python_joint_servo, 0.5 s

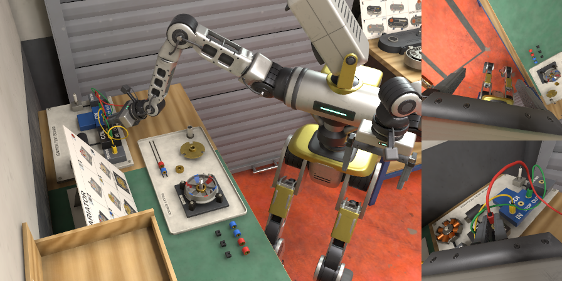R joints -25 125 -55 104 10 -44 -8, 220 -744 95, 20 -85 -50, -97 -23 0, 12. L joints 147 34 -114 96 -45 98 -125, 373 153 387, 0 0 -100, 0 -100 0, 110. Torso joints 378. Base. Camera 1165 158 1096, -67 -35 -66, -46 89 0
right.servo_j([-0.441, 2.175, -0.966, 1.813, 0.178, -0.766, -0.142])
right.gripper.move(0.012)
left.servo_j([2.560, 0.601, -1.987, 1.668, -0.777, 1.713, -2.189])
left.gripper.move(0.110)
torso.move(0.378)
base.move(0.000, 0.000, 0.000)

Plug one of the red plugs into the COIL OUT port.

right.servo_j([-0.449, 2.156, -0.956, 1.804, 0.175, -0.765, -0.146])
right.gripper.move(0.000)
